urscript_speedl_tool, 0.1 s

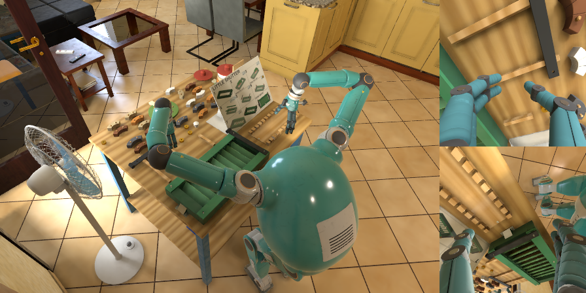R 313 947 1030, -19 98 -5, 29 0 -96, 126, tips 0 -75 145, 12 74 146, -12 74 147. L -247 1018 952, 1 100 0, -41 1 91, 38, tips 0 28 145, 12 -27 147, -12 -27 147. Base. Camera 1122, 0 74 67, 100 0 0

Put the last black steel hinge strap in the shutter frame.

speedl(in_tool([0.000, 0.000, 0.000, 0.00, 0.00, 0.00]), a=5) # right
rq_move(0) # right
set_thumb([0.000, 0.000, 0.000]) # right
set_index([0.000, 0.000, 0.000]) # right
set_middle([0.000, 0.000, 0.000]) # right
speedl(in_tool([0.233, 0.089, 0.006, -0.02, 0.00, -0.71]), a=5) # left
rq_move(178) # left
set_thumb([0.000, 0.000, 0.000]) # left
set_index([0.000, 0.000, 0.000]) # left
set_middle([0.000, 0.000, 0.000]) # left
set_base([0.000, 0.000, 0.00])
